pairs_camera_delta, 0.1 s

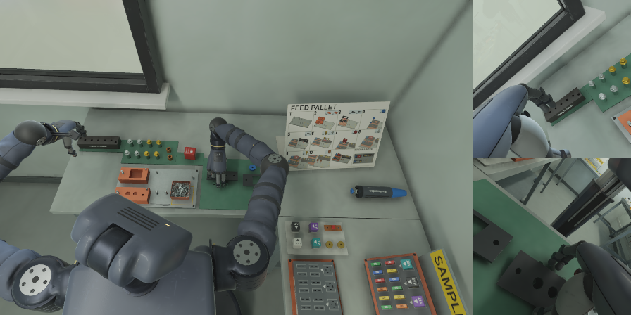R -65 81 1192, -5 60 80, -1 80 -60, 67, tips 15 5 124, 24 87 125, 6 87 125, -10 40 66, -21 39 60. L -560 -49 999, -5 53 84, -1 84 -54, 69, tips 15 -5 124, 23 -88 126, 6 -89 126, -10 -40 66, -21 -39 60. Camera 1062, 5 -55 -84

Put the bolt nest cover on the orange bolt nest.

R: position x=+0 y=+3 z=+0 rotation rx=-0.4 ry=-0.1 rz=+0.0 grip=-3 thumb thumb_x=+0 thumb_y=+2 thumb_z=+0 middle middle_x=+0 middle_y=+0 middle_z=+0 ring ring_x=+0 ring_y=+0 ring_z=+0 little little_x=+0 little_y=+0 little_z=+0 | L: position x=+0 y=+0 z=+0 grip=+1 thumb thumb_x=+0 thumb_y=+1 thumb_z=+0 index index_x=+0 index_y=-1 index_z=+0 middle middle_x=+0 middle_y=+0 middle_z=+0 ring ring_x=+0 ring_y=+0 ring_z=+0 little little_x=+0 little_y=+0 little_z=+0
